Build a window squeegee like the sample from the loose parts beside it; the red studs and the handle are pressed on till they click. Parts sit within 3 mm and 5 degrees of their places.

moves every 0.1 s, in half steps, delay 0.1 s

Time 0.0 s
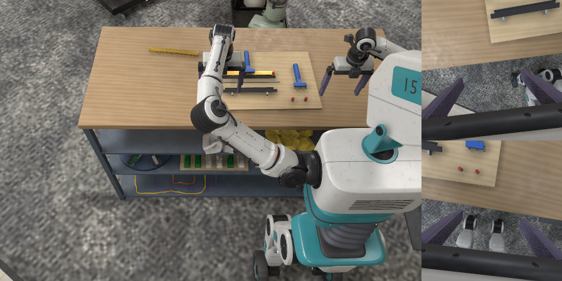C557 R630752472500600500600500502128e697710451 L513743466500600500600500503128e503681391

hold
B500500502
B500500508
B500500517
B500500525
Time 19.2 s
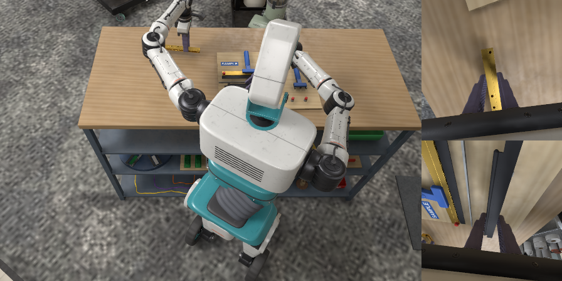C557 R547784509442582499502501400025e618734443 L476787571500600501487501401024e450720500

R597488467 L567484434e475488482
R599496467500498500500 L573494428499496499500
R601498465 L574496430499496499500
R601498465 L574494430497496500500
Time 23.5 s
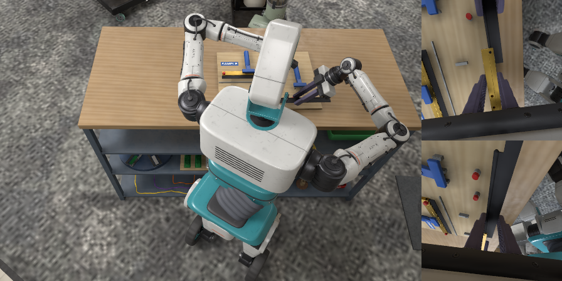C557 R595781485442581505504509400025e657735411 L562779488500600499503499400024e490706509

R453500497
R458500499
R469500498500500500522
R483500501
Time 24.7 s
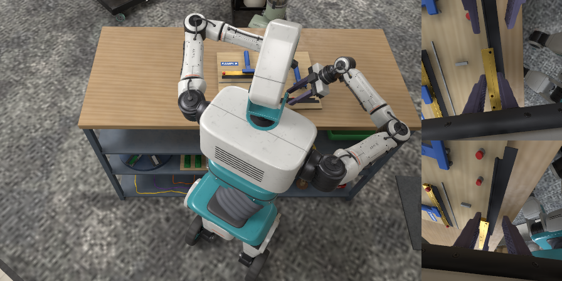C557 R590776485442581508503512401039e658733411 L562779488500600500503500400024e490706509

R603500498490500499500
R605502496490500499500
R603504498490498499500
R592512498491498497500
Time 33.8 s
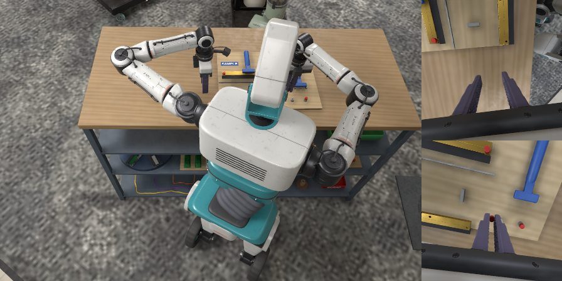C557 R588783503500600500599500512010e633722443 L496774496500600500512500401045e424719477

B502500567
B502500565
B502500559
B501500549
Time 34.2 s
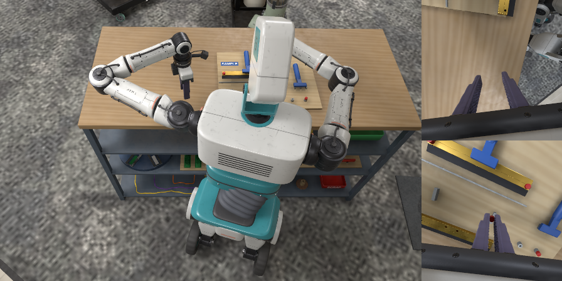C557 R564783512500600500595499532010e620722463 L475774487500600500532500405045e410719453

B501500535
B501500520
R503500500 L503500500
L504500501
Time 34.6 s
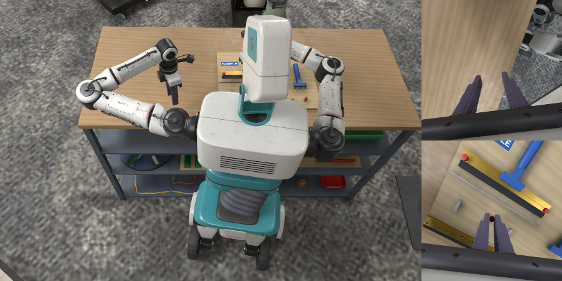C557 R550783515501600501591499542010e611722473 L465774480500600500542500409045e403719439

hold
hold
R500500500
hold
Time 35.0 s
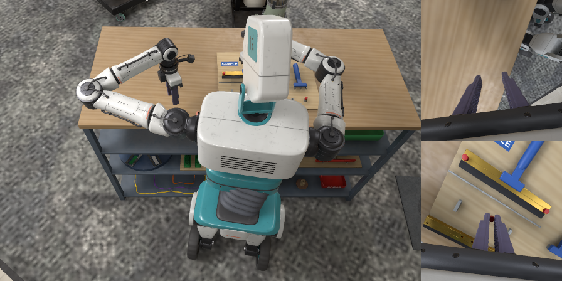C557 R551783515500600501591500542010e612722472 L466774480500600500542500409045e404719440

hold
R485500486500504500500
R469498471500510500500
R452498458500516500500
R442498448500522500500
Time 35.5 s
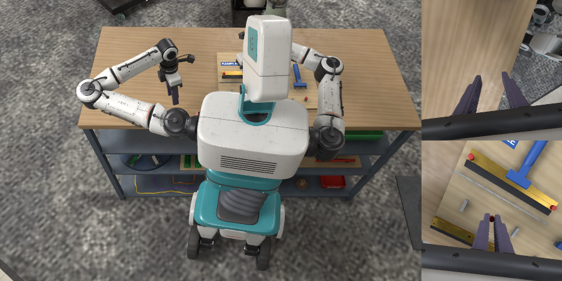C557 R546783511500600501593499537010e611722473 L466774480500600500542500409045e404719440

R434498439500524500500
R431496436499524501500
R431496436499524501500
R433498437499524501500
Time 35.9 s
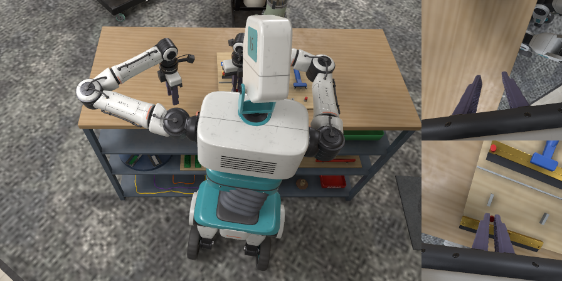C557 R531782498500600501598500520010e603721474 L466774480500600500542500409045e404719440

R440500444499522501500
R452502455499518501500
R468512470500512500500
R482520484500506500500
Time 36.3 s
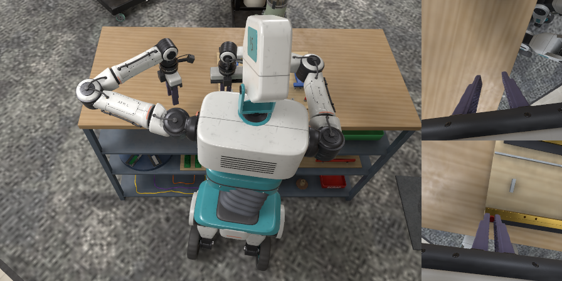C557 R519783486500600500600500505010e594721474 L466774480500600500542500409045e404719440

R491514495
hold
hold
hold
R501512499
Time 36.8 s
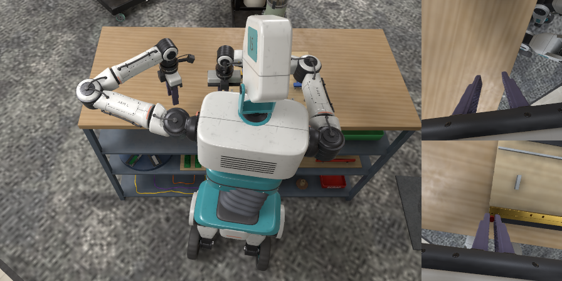C557 R517785485500600500600500503010e591722474 L466774480500600500542500409045e404719439

R501524499
R501524501
R500520503
R500516500
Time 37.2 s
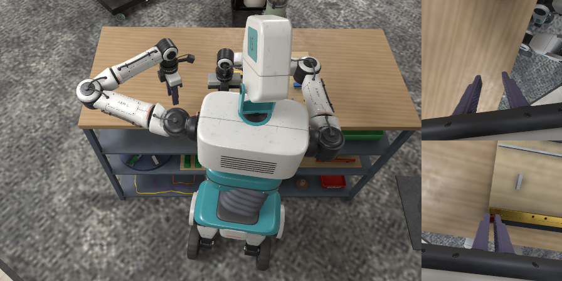C557 R518789485500600500600500503010e592724474 L466774480500600500542500409045e404719439

R500514500
R500512500
R500510500
R500508500
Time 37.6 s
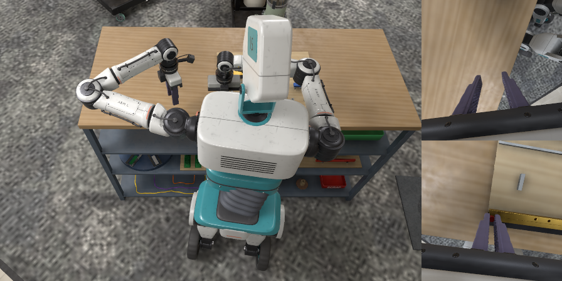C557 R518792485500600500600500503010e592726474 L466774480500600500542500409045e404719439

hold
hold
R500504500
R500502500500500500516
R500500500
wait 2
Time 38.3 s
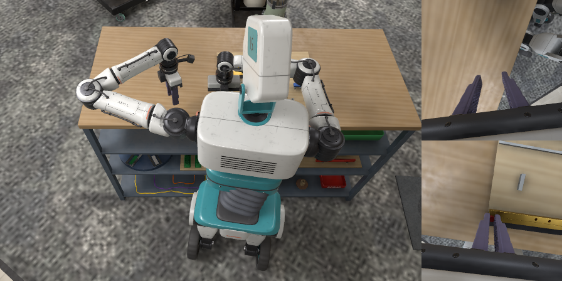C557 R518792485500600501600500503012e592726474 L466774480500600500542500409045e404719439

hold
R500500500
R500496500
R500480500
R504460501
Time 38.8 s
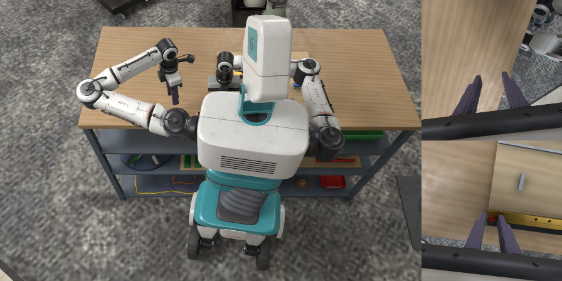C557 R518792485500600501600500503026e592726474 L466774480500600500542500409045e404719439

R527450503
R551452507500500500508
R577470512
R592490512
